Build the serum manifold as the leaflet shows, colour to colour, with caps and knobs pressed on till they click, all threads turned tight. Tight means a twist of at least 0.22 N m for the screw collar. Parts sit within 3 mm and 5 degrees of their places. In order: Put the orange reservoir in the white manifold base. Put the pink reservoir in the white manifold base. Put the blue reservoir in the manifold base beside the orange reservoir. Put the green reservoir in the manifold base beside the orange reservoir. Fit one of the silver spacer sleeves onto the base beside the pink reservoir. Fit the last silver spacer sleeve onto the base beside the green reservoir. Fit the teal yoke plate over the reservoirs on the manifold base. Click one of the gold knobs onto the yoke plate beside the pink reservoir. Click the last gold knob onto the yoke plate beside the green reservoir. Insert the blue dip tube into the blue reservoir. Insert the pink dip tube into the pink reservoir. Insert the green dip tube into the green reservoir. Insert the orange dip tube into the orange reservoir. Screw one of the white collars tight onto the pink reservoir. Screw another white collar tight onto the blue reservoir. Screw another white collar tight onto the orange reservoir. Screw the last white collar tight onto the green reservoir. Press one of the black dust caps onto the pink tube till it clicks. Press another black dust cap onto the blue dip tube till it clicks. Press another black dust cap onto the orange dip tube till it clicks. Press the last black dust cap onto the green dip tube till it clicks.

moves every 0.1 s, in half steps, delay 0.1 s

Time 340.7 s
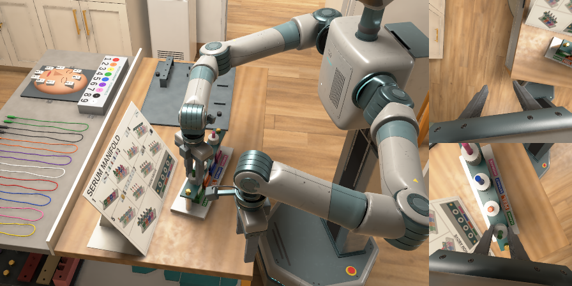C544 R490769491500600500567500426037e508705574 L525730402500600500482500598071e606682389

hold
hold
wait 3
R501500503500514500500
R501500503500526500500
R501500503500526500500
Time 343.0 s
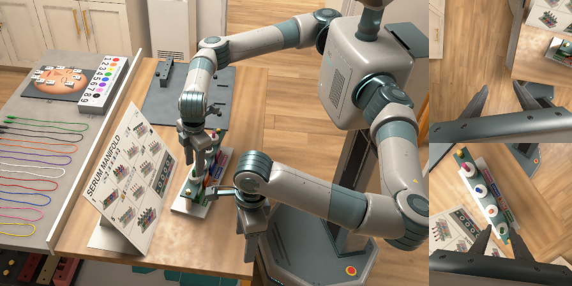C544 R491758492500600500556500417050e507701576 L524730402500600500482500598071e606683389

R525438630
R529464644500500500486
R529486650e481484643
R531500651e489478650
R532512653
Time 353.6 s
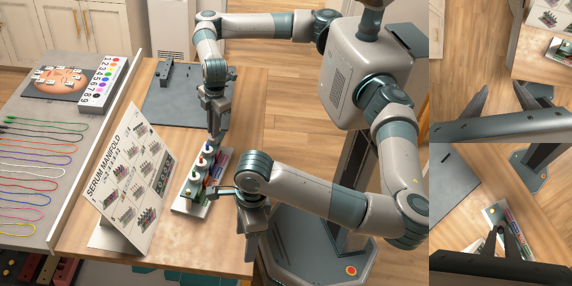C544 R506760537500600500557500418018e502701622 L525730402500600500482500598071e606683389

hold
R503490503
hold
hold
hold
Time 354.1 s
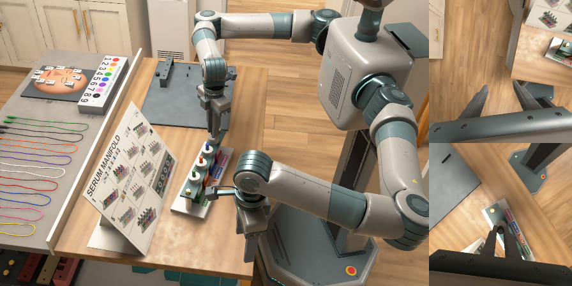C544 R506759537500600500557500418018e502700622 L524730402500600500482500598071e606683389

R503498503
R503502503500500500512
hold
hold
hold
R501496503
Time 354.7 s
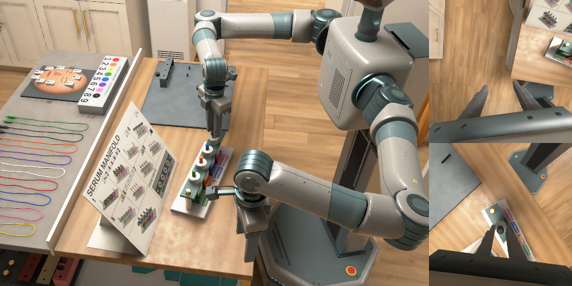C544 R506760537500600500557500418030e502700622 L525730402500600500482500598071e606683389

R501478504
R501458511
R495444542
R491446581
R485466617
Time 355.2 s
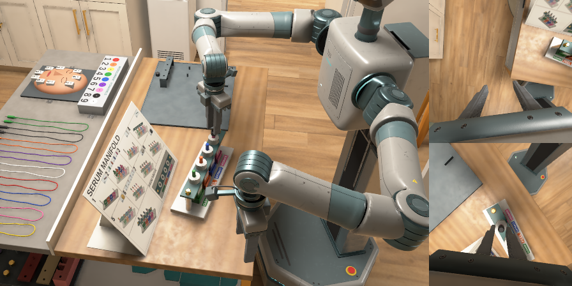C544 R506755539500600500557500418030e502698623 L524730402500600500482500598071e606683389

R483490637498500499506
R483512644
R483524644
R481532643
R482536641e560516627
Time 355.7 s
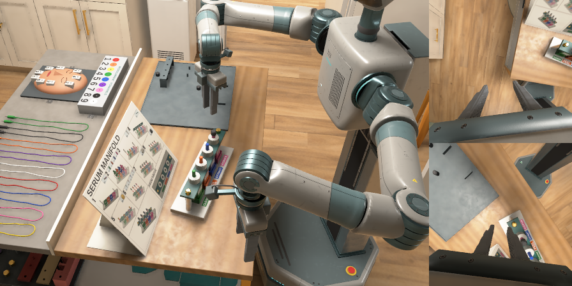C544 R503753564500600499557499418036e508698648 L524730402500600500482500598071e606683389

R481540643
R483542644
R483546644
R483548642
R482550639
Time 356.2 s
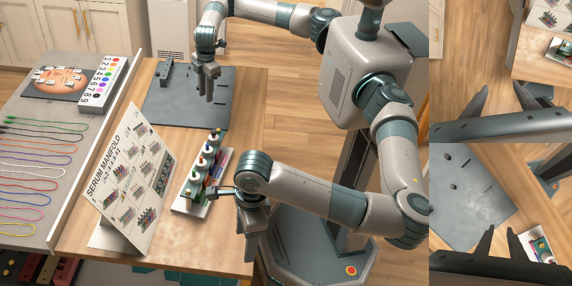C544 R499761591500600499557499418036e522701674 L525730402500600500482500598071e606683389

R482550639
R482552639e582506579
R482552639502500501500e580500572
R483554637
R483554635
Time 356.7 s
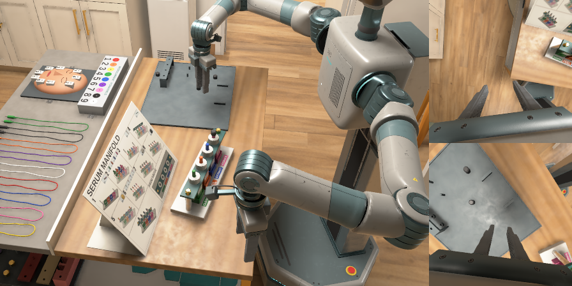C544 R495771619500600499557499418036e539703692 L525730402500600500482500598071e606683389

R485552632
R485550625
R488540601
R491530573
R495516541
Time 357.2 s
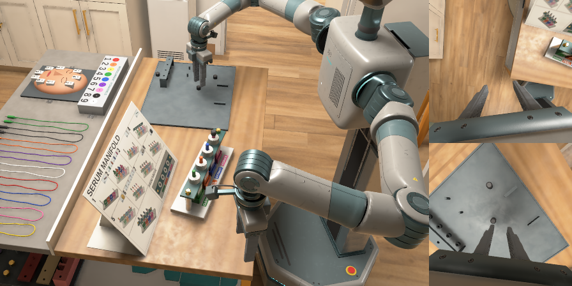C544 R492782644501600499557499418036e553704702 L525730402500600500482500598071e606683389

hold
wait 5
R503498499
hold
hold
hold
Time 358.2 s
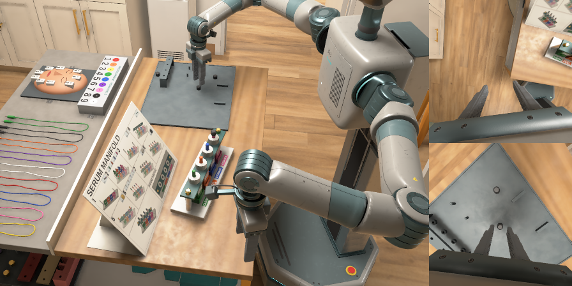C544 R491784649500600500557500418036e555704703 L524730402500600500482500598071e606683389

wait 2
R500512500
R500524500
R500536500
R500540500
R500536500
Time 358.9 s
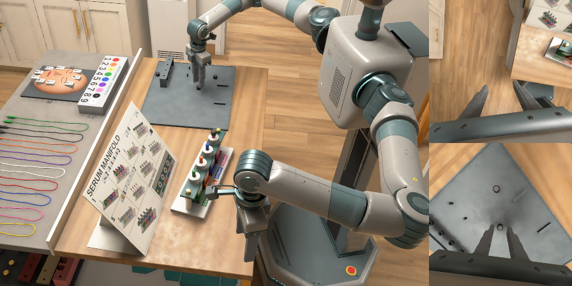C544 R491788649500600500557500418036e555705703 L524730402500600500482500598071e606683389

R502530501
R502518501
R502508501499500502464
hold
R502498501
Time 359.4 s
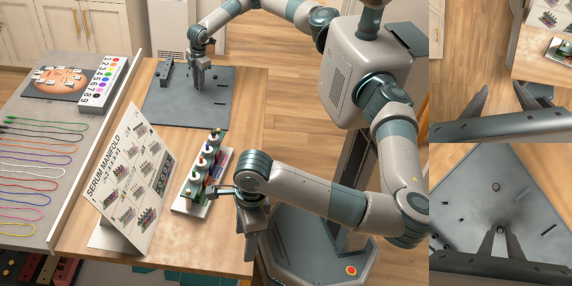C544 R491793649500600500557500418019e554707702 L524730402500600500482500598071e606683389

hold
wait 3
R502482486
R504466468
R507448433e463490478
R510438404
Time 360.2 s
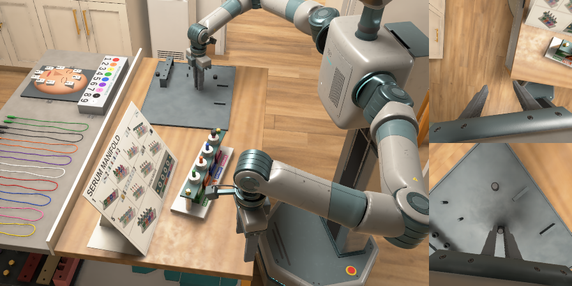C544 R491791647500600499557500418018e554706702 L524730402500600500482500598071e606683389

R513436382
R515436370
R516440366501498498500
R515442364
R515444364
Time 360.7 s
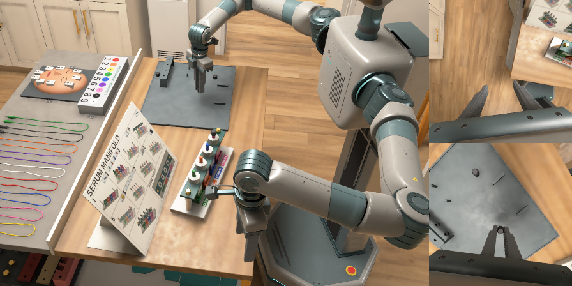C544 R492779625499600500558500418018e542705694 L524730402500600500482500598071e606683389

R515446364e411494410
R515446364e413488405
R517448365e414486394
R515450364e418488389
R515450362e422486384
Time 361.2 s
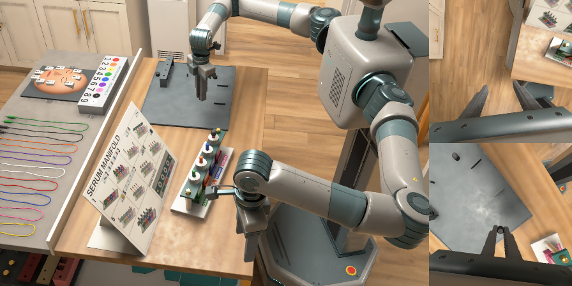C544 R495768598500600500558500419018e525704677 L524730402500600500482500598071e606683389

R515452362e428484380
R515452362
R515452362
R515454362
R515454362
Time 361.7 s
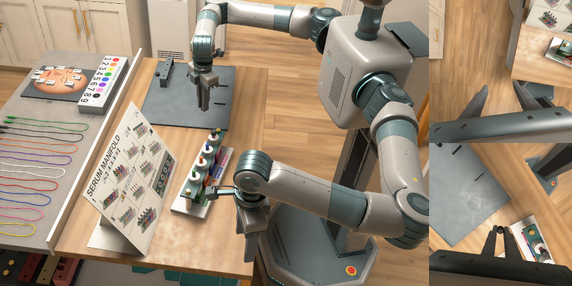C544 R497760573500600500558500419018e510701653 L524730402500600500482500598071e606683389

R516456360
R516456360
R515458362
R516462366
R513468374
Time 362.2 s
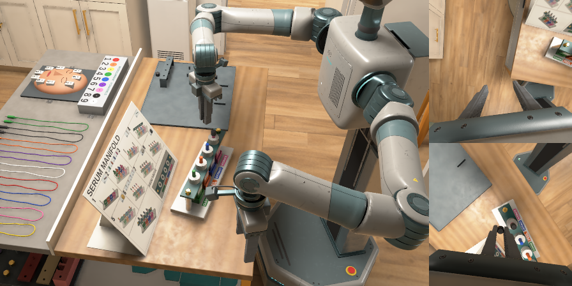C544 R499751542501600501558500419018e502696626 L524730402500600500482500598071e606683389

R512478399
R509490427
R505496459
R504498482
hold
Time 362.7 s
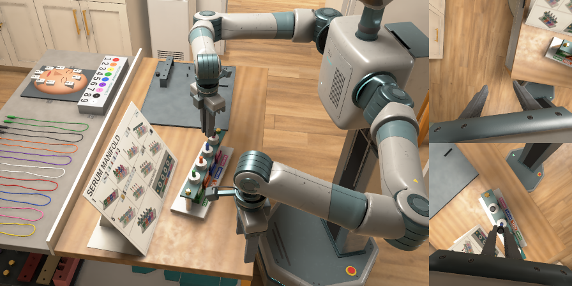C544 R501747522500600501558500419018e501693606 L525730402500600500482500598071e606683389

hold
hold
hold
hold
hold
hold
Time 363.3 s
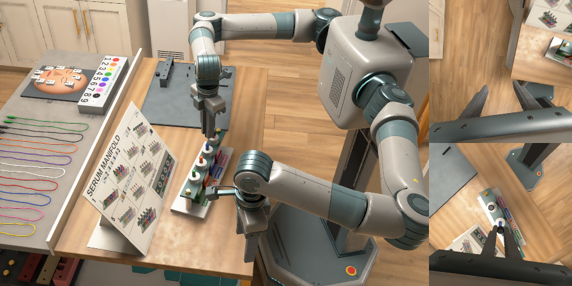C544 R501747521500600500558500419018e501693606 L525730402500600500482500598071e606683389

hold
hold
R503498505
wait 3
R501498503
hold
hold
R501516503
